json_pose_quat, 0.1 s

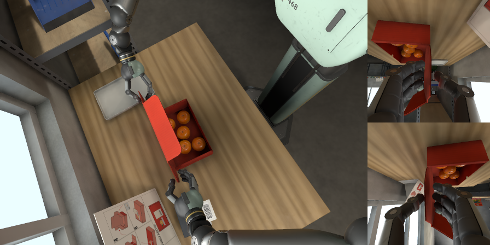R 609 -195 964, 15 77 -62, -99 16 -5, 16, tips 0 -19 145, 23 18 147, 0 15 147, -23 17 147. L 633 164 965, 3 -79 -61, 100 -1 6, 22, tips 0 20 144, 23 -17 146, 0 -19 146, -23 -19 146. Base. Camera 547 215 1716, -4 -29 -96, -88 47 -11
{"right": {"position": [0.609, -0.195, 0.964], "rotation": [0.346, -0.591, 0.678, 0.268], "gripper": 0.016, "thumb": [0.000, -0.019, 0.145], "index": [0.023, 0.018, 0.147], "middle": [0.000, 0.015, 0.147], "ring": [-0.023, 0.017, 0.147]}, "left": {"position": [0.633, 0.164, 0.965], "rotation": [0.328, 0.646, 0.623, -0.294], "gripper": 0.022, "thumb": [0.000, 0.020, 0.144], "index": [0.023, -0.017, 0.146], "middle": [0.000, -0.019, 0.146], "ring": [-0.023, -0.019, 0.146]}, "base": [0.000, 0.000, 0.000]}

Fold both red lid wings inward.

{"right": {"position": [0.610, -0.193, 0.963], "gripper": 0.006, "thumb": [0.000, -0.014, 0.145], "index": [0.023, 0.012, 0.147], "middle": [0.000, 0.009, 0.147], "ring": [-0.023, 0.011, 0.147]}, "left": {"position": [0.633, 0.163, 0.965], "gripper": 0.015, "thumb": [0.000, 0.016, 0.144], "index": [0.023, -0.013, 0.146], "middle": [0.000, -0.015, 0.146], "ring": [-0.023, -0.015, 0.146]}}
